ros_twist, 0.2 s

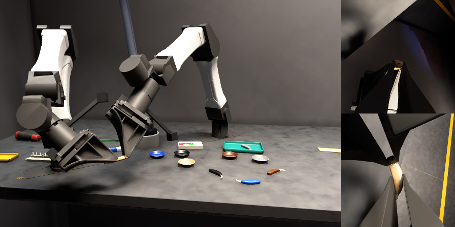R 284 -229 86, 51 56 -66, 86 -25 45, 13. L 287 -192 90, 31 -69 -65, 90 -1 44, 11. Camera 907 -462 321, -83 52 -20, 53 85 0

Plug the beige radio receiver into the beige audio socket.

right_twist: {linear: {x: -0.004, y: -0.002, z: -0.006}, angular: {x: 0.03, y: -0.03, z: -0.03}}
right_gripper: {position: 0.010}
left_twist: {linear: {x: -0.003, y: -0.002, z: -0.005}, angular: {x: 0.00, y: 0.03, z: -0.02}}
left_gripper: {position: 0.008}
